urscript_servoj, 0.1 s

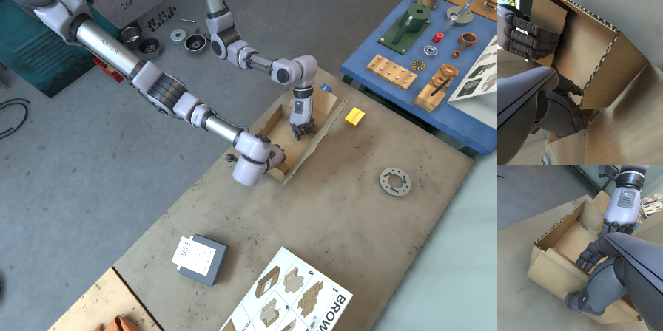R joints 46 -13 49 31 -95 -87, 592 -38 42, 0 4 -100, -16 99 4, 49, tips 16 20 124, 24 84 125, 5 84 125, -14 81 122, -34 74 109. L joints 22 -9 87 12 -77 -91, 608 173 33, 48 28 -83, -20 96 21, 19, tips 13 -41 123, 25 -98 127, 5 -53 120, -12 -42 56, -28 -40 51. Torso joints 457. Base. Camera 783 -271 802, -28 22 -93, 72 70 -5
servoj([0.8064, -0.2182, 0.8576, 0.5356, -1.6593, -1.5259]) # right
rq_move(125) # right
set_thumb([0.016, 0.020, 0.124]) # right
set_index([0.024, 0.084, 0.125]) # right
set_middle([0.005, 0.084, 0.125]) # right
set_ring([-0.014, 0.081, 0.122]) # right
set_little([-0.034, 0.074, 0.109]) # right
servoj([0.3804, -0.1617, 1.5112, 0.2084, -1.3399, -1.5832]) # left
rq_move(204) # left
set_thumb([0.013, -0.041, 0.123]) # left
set_index([0.025, -0.098, 0.127]) # left
set_middle([0.005, -0.053, 0.120]) # left
set_ring([-0.012, -0.042, 0.056]) # left
set_little([-0.028, -0.040, 0.051]) # left
set_torso([0.457])
set_base([0.000, 0.000, 0.0000])

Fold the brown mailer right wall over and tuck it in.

servoj([0.8114, -0.1803, 0.8115, 0.5904, -1.6579, -1.5706]) # right
rq_move(164) # right
set_thumb([0.015, 0.024, 0.124]) # right
set_index([0.023, 0.075, 0.125]) # right
set_middle([0.005, 0.079, 0.125]) # right
set_ring([-0.014, 0.078, 0.122]) # right
set_little([-0.034, 0.075, 0.109]) # right
servoj([0.3741, -0.1679, 1.5044, 0.1908, -1.3369, -1.5850]) # left
rq_move(244) # left
set_thumb([0.016, -0.053, 0.119]) # left
set_index([0.025, -0.094, 0.128]) # left
set_middle([0.005, -0.042, 0.114]) # left
set_little([-0.027, -0.039, 0.051]) # left
set_torso([0.456])
set_base([0.000, 0.000, -0.0003])
